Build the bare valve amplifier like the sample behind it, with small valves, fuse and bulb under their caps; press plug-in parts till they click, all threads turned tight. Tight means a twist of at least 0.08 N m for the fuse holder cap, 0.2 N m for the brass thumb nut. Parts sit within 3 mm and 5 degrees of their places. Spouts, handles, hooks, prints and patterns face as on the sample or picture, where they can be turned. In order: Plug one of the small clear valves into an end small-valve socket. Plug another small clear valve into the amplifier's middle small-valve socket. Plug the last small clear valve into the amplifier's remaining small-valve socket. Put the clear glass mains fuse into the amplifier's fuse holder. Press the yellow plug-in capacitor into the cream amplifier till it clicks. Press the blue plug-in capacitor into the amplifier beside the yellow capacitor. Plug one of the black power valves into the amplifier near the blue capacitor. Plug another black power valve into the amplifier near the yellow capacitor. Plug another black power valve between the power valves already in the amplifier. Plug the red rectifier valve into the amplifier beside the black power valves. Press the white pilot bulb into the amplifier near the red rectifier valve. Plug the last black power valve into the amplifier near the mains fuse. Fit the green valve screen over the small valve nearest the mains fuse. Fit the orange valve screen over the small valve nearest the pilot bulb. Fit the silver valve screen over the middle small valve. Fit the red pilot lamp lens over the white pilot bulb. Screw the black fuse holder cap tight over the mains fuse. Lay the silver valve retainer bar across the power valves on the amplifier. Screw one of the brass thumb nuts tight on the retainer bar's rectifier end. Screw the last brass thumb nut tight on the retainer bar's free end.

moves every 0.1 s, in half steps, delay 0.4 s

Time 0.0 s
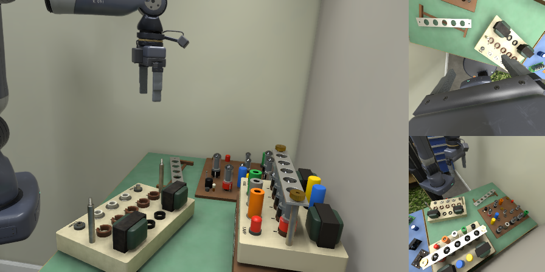C517 R469538454500600500543500410110e386475432

hold
B504503500
B515509500
R502500502 B528518500
B538524500
B542527500
B541526500
B534522500
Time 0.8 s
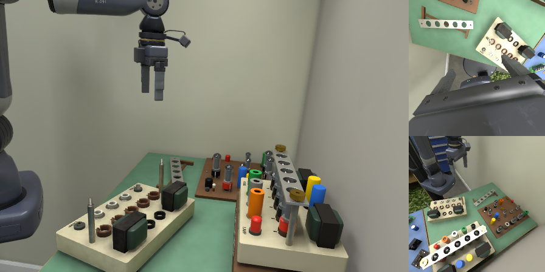C517 R471538457500600500543500410110e388475434

B522515500
hold
B501500500
R497498494 B500500500
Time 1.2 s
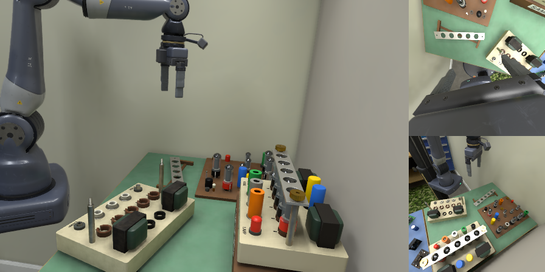C517 R482538476500600500543500410110e399475452

B502501500
B503502500
B504502500
B504503500
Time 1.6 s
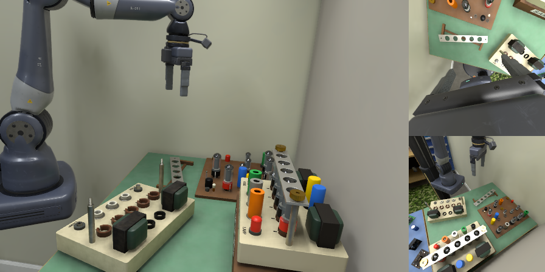C517 R484538479500600500543500410110e402475458

B505503501
B506504501
B506504500
B506504499
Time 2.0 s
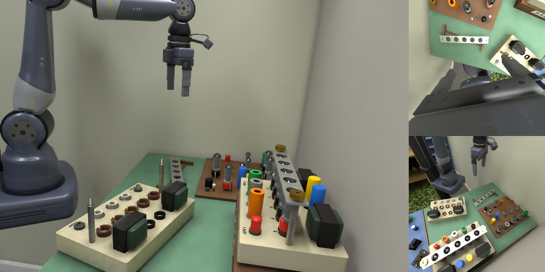C517 R485538481500600500543500410110e403475459

B507504500
B508505500
B508506500
B508506500
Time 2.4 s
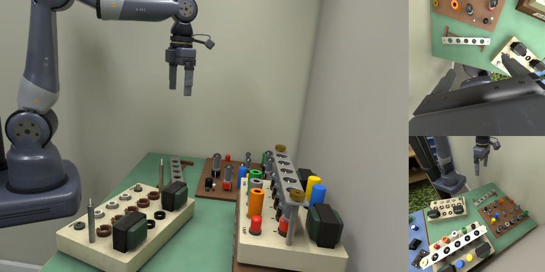C517 R487538484500600500543500410110e404475461

B509505500
B509505500
B509506500
B509506500
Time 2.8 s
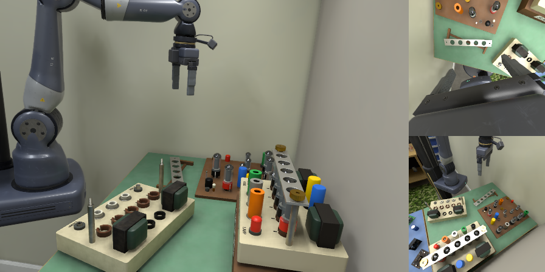C517 R489538487500600500543500410110e406475465

B509506500
B509506500
B509506500
B509505500
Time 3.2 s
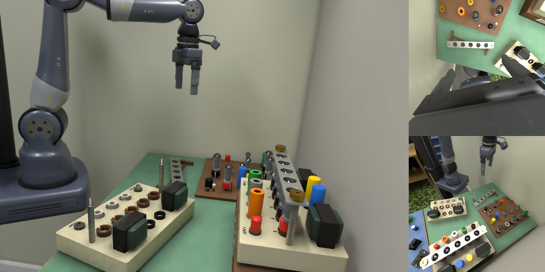C517 R491538491500600500543500410110e409475469

B508505500
B507505500
B507505500
B507504500
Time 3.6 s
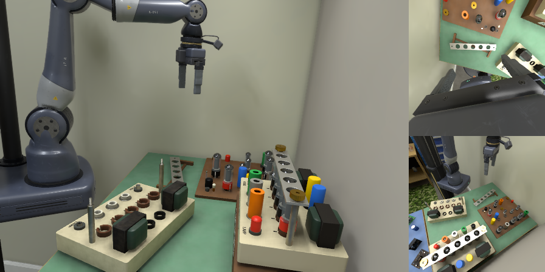C517 R494538495500600500543500410110e411475473

B507504500
B506504500
B505504500
B505503500
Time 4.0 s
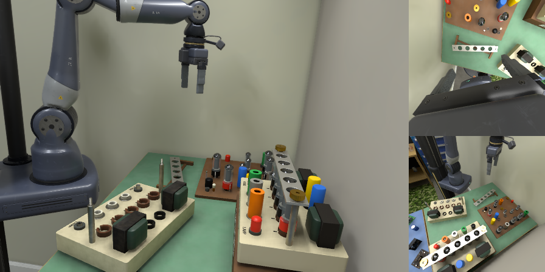C517 R495538499500600500543500410110e413475476

B504502500
B503502500
B502502500
hold
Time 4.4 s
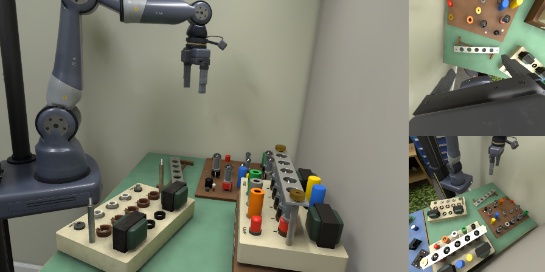C517 R497538501500600500543500410110e415475479

hold
hold
hold
hold
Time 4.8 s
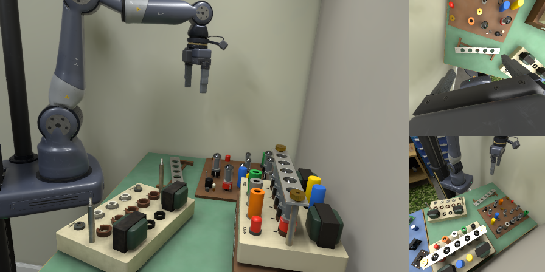C517 R498538503500600500543500410110e415475480

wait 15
R518518498500502500460
R539538497500504500460
R559558496500512500460
R571568496500520500460
R577572496500524500460
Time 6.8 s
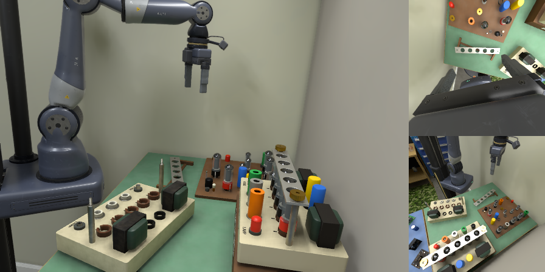C517 R498538503500600500543500410110e416475481

R577572496500526498460
R575572496500528498464
R575574496500528498500
R571576496500528498500
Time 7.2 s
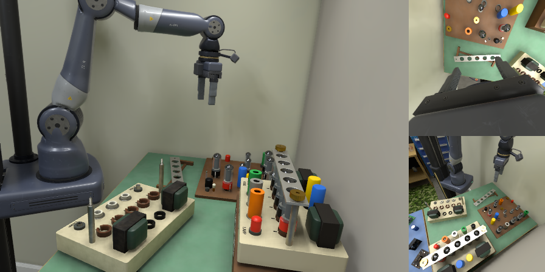C517 R510550502499600500535500406078e428479483

R567580495500528498500
R561584496500526498500
R553584497500522498500
R536576499500514500500
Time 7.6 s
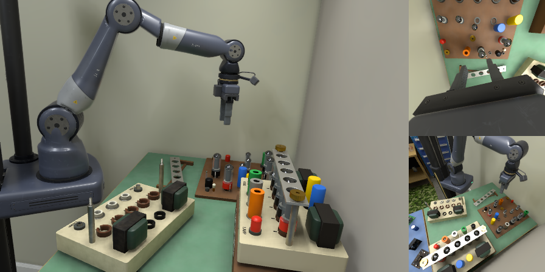C517 R527566501499600500515500401042e445488485

R518558498500506500500
R508530499500502498500
hold
R498498500
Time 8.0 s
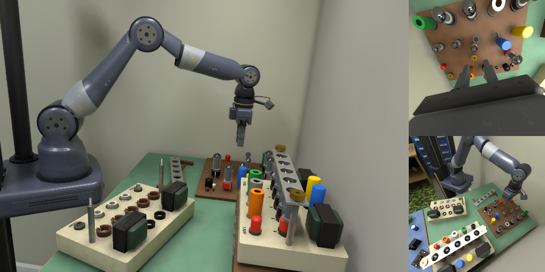C517 R541585501500600500496500400033e461500487

hold
hold
hold
R496498499
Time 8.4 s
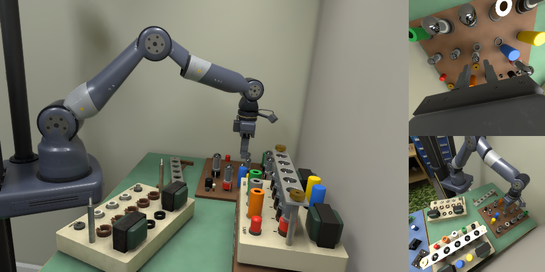C517 R543593501500600500493500400033e465504487

R496496499
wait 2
R498498498
hold
R500508500
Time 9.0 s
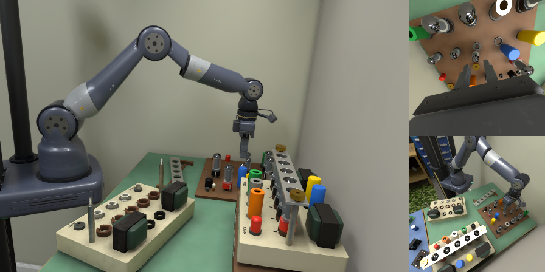C517 R543593501500600500493500400033e464504487

R502528502
R501544504
R500552502
R498548500
R498538498
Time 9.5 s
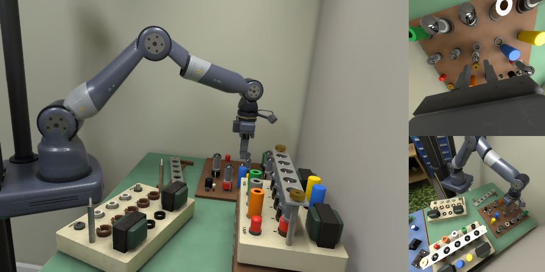C517 R543595501500600500493500400033e465504487

R498524500
R498510500
hold
hold
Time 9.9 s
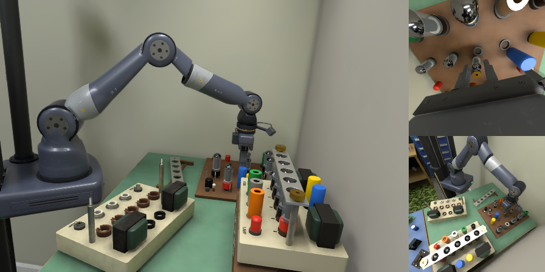C517 R544606501500600500493500400033e468508488

hold
R498498498500500500467
hold
hold
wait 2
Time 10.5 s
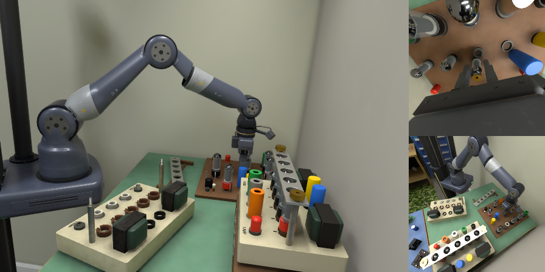C517 R544608501500600500493500400033e469509488

hold
hold
hold
R498486500
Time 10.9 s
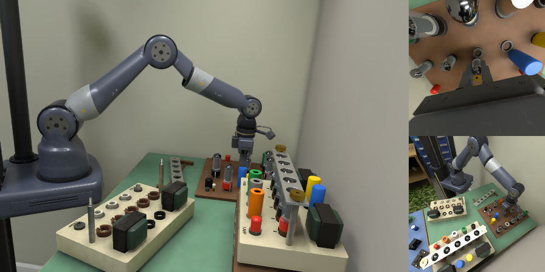C517 R544608501500600500493500400019e469509488

R498466500
R495438495
R486414488500502500500
R471406474
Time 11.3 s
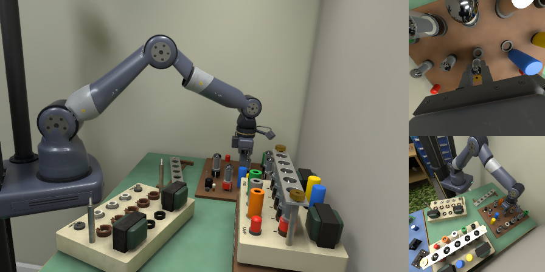C517 R544608501500600500493500400019e469509488

R453412459500504500500
R439428445500506500500
R430442436500506500500
R425458431500508502500
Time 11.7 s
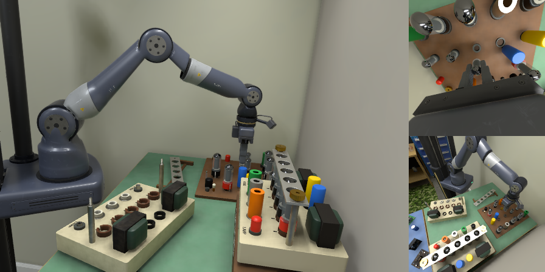C517 R543596500500600500492500400019e465504487

R421470429500510502500
R417476426500508502500
R417480426500508500500
R419482426500510500500
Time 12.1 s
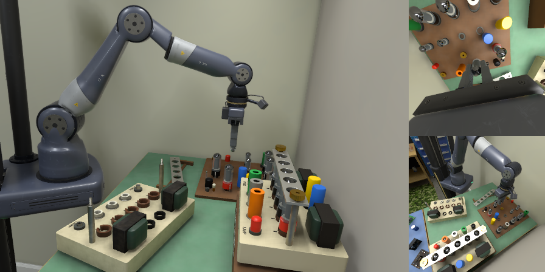C517 R531579489501600500489500401019e450490481

R419482426500510502500
R418482424498508502500
R419482426498508502500
R419482426500510500500
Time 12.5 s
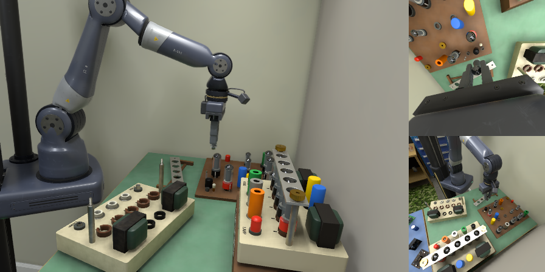C517 R513574473501600500482501402019e434481475

R419482426500510500500
R419482426498510502500
R419482426498510502500
R422482425500508502500
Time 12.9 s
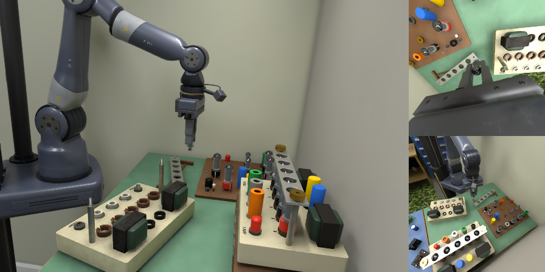C517 R495570457500600500475500403019e419476472

R422484425500508502500
R421490427498510502500
R421498427498510502500
R423514427500508500500
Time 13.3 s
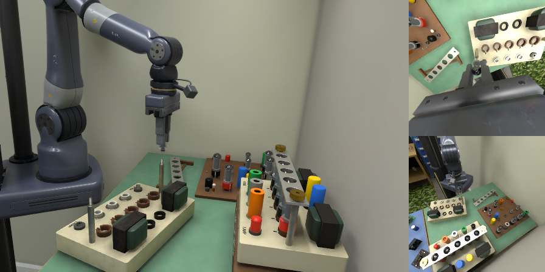C517 R478566441501600500468500405019e405474472

R429538430500508500500
R441562441498506502500
R457584458498504502500
R473588474
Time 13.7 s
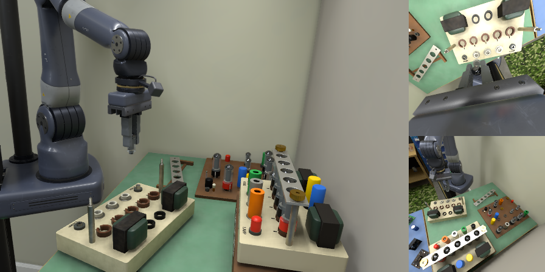C517 R460564424500600500461500408019e399474475

R488578486500502502500
R497554495
R500524500
hold
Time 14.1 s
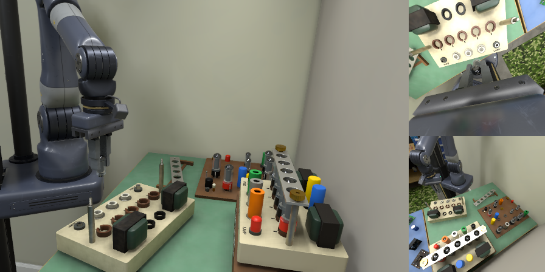C517 R447576412501600500457501410019e402474470

hold
hold
hold
R500500500
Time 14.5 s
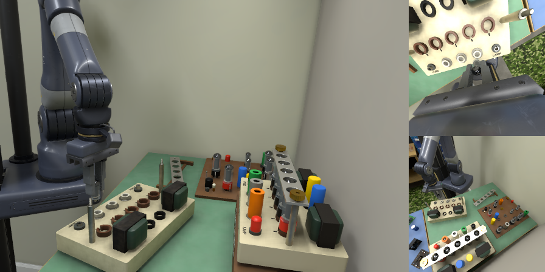C517 R445589410500600500456500410019e407475463

R502500500
hold
R502500500
hold
R500500500
R500502500
R503508496
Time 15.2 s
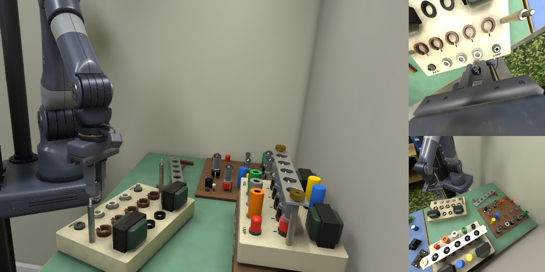C517 R445588410500600500456500410019e407475463

R505516491500500498500
R505520491
R503522494
R502522498
R500522500
R500522502
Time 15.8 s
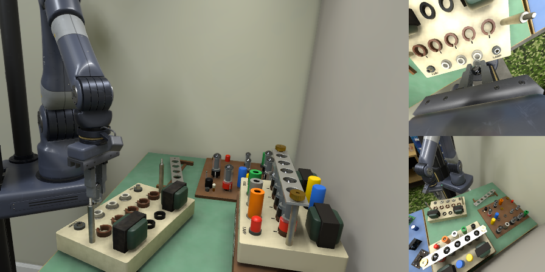C517 R446590409500600500457500410019e408475461

R500522500
R500522500
R500528500
R500530500
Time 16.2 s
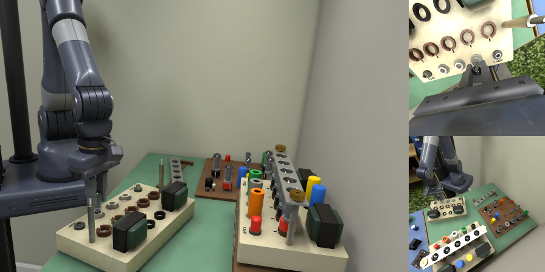C517 R446596408501600500456501410019e411477457

hold
hold
R500520500
R500510500
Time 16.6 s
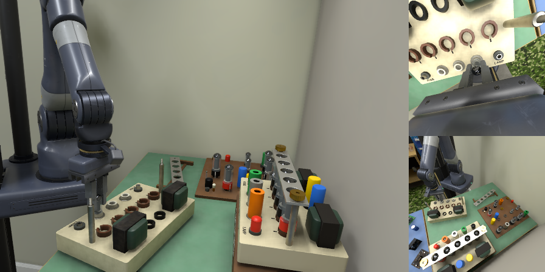C517 R446597408500600500456500410019e412477456

R500504500
R500498500
hold
hold
R500498500502500500514
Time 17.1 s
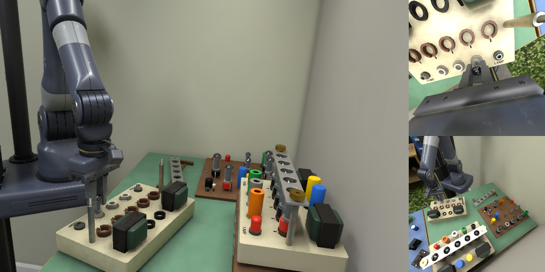C517 R446597408501600500456500410019e412477456

hold
hold
hold
hold
hold
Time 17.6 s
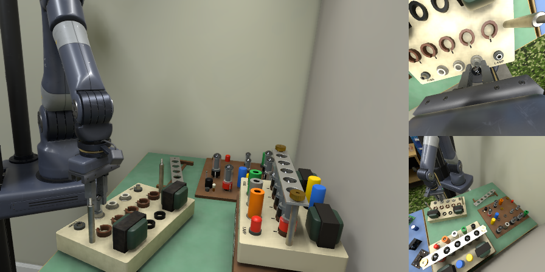C517 R446597408501600501457501410025e412477456

R500496500
R500472500
R502444502
R507418509
R516404518
R533414537500498500500
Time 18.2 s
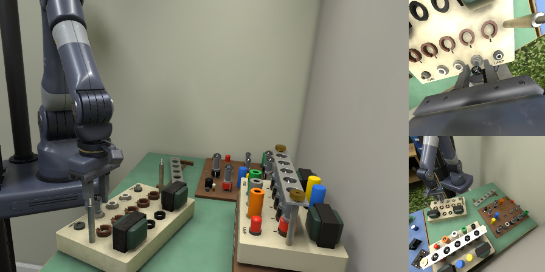C517 R446596408500600501456501410033e412477456

R551434557500496500500
R563460571500496500500
R570482580500494500500
R573500583502492500500
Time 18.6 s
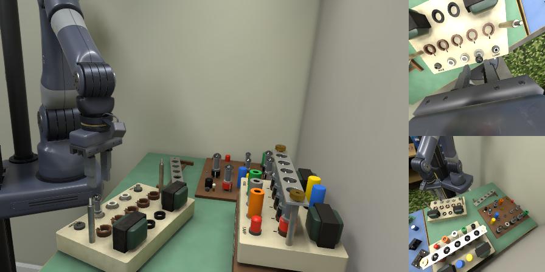C517 R448580410501600501456501410033e405474467

R573508583502492500500
R573514583502492498500
R573516585502492498500
R573516585500492498500
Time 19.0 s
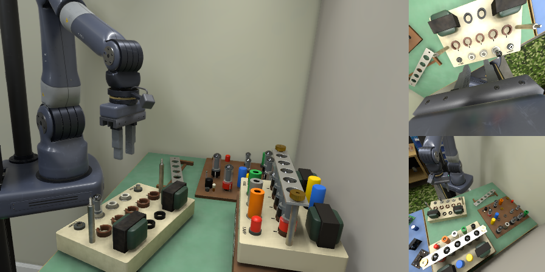C517 R461569425500600500460500409033e401474473

R575516583500492498500
R575516583502492500500
R575518583502492500500
R573518583502492498500
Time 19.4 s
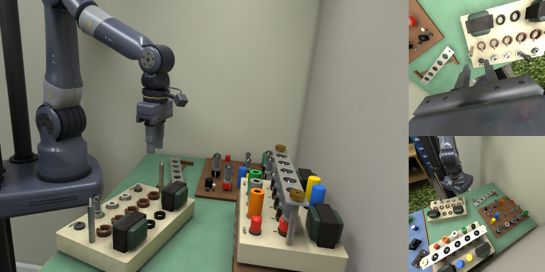C517 R477572443500600500465500406033e407474472

R573516585502492498500
R573516583500492500500
R575516583500492500500
R575516585502492498500
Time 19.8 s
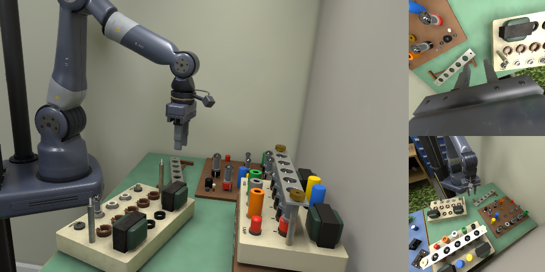C517 R493575461500600500471500404033e419476473

R571514582502492498500
R572516581500492500500
R573516583500492500500
R573514583500492498500
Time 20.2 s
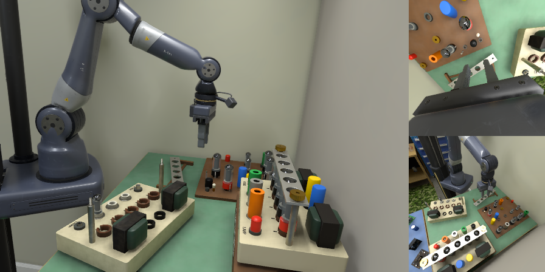C517 R509578480500600500477499403033e433481477

R574514581502492498500
R572516581502492500500
R570520580500494500500
R572526581500496498500
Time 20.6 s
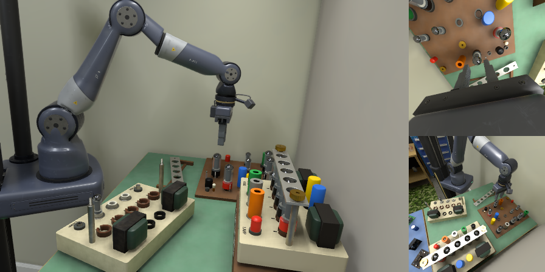C517 R525582498499600500483499402033e448489485

R569530574
R553538558502498498500
R533540539
R516522516
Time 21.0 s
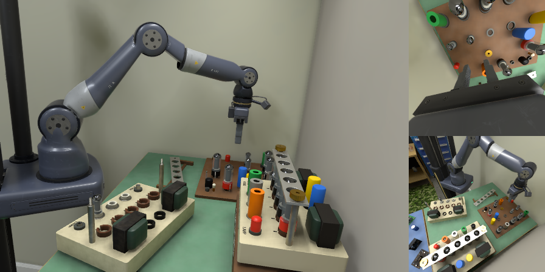C517 R541586517499600500488499401033e463504494

R505506505
R500498498
hold
hold
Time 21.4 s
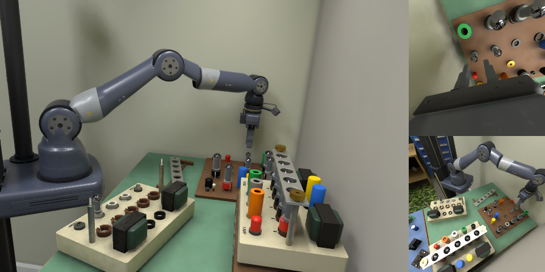C517 R553594530500600500490500401033e473521502

hold
R496498497
hold
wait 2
R498514500
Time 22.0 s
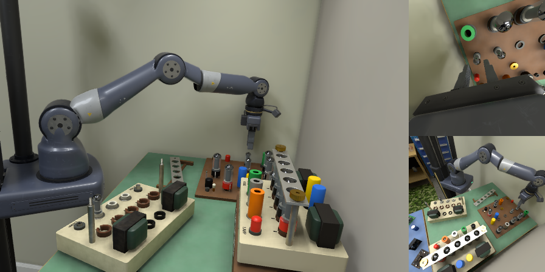C517 R553595530500600500490500401033e474522502

R496534499
R496546499
R498546500
R498540500
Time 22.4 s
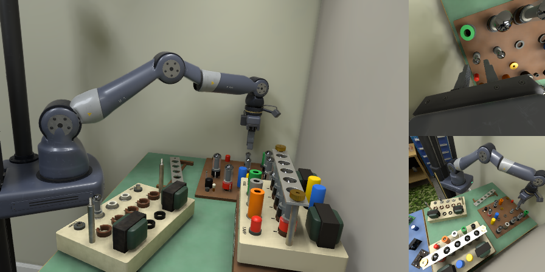C517 R553595530500600500490500401033e474522502

R498530500
R498514500
hold
hold
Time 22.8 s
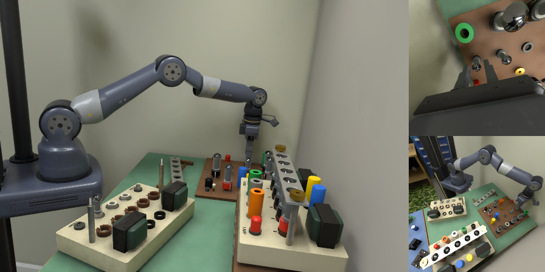C517 R553605530500600500490500401033e475524503

hold
R500498498500500500467
hold
hold
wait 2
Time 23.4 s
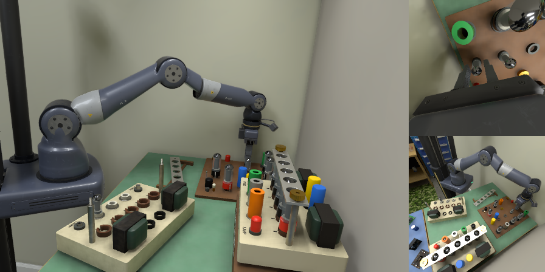C517 R553608531500600500490500401033e475525503

hold
hold
hold
R498486500
